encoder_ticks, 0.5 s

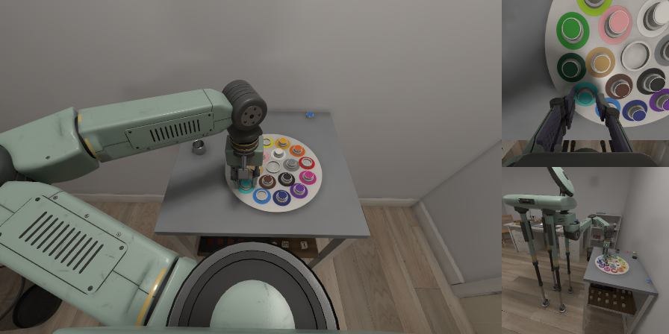R joints -74 105 82 137 75 85 117, 548 21 846, 0 0 -100, -1 -100 0, 36. Torso joints 603. Base. Head 1 53. Camera 230 1 1324, 60 1 -80, 2 -100 0
1203,3238,2984,3607,2897,3011,3385,36,603,0,0,2048,2059,2651

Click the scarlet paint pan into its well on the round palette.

1204,3230,2993,3455,2899,3049,3514,36,603,0,0,2048,2057,2651
